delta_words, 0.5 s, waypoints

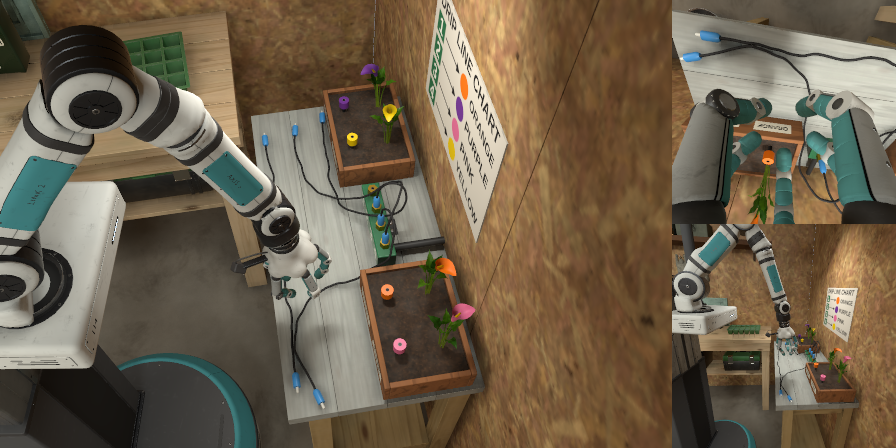R -91 1163 617, 15 99 0, 59 -9 80, 51, tips 0 -33 146, 31 -11 146, 20 27 146, -20 27 147, -32 -10 146. Base. Camera 1342, -2 84 54, 100 2 0

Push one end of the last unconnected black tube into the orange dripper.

R left 24 down 43 near 79 tipnear 23 ccw 19 tipleft 12 close 1t500500500i501500500m500500500r500500500l500500500 B500500500
